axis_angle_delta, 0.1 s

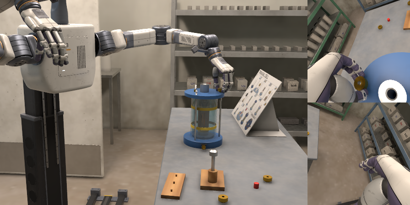R 496 -379 450, 0 0 -100, 100 0 0, 96, tips 15 -12 123, 21 106 124, 4 106 125, -13 107 122, -28 104 102. L 564 456 250, -1 0 -100, -97 22 1, 23, tips 16 -28 124, 24 -66 125, 6 -66 125, -10 -42 56, -22 -42 51. Base. Camera 1386 -1022 577, -61 76 -23, 78 63 0

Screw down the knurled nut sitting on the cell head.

right position: 0.0 0.0 0.0; thumb: 0.0 0.0 0.0
left position: 0.1 0.0 0.0; rotation: 0.00 0.00 -1.00 23.0; gripper: 0.8; thumb: 0.0 -1.1 -0.3; index: -0.1 0.4 -0.1; middle: 0.0 0.5 -0.1; ring: 0.0 0.0 0.0; little: 0.0 0.0 0.0
base: 0.0 0.0 0.0
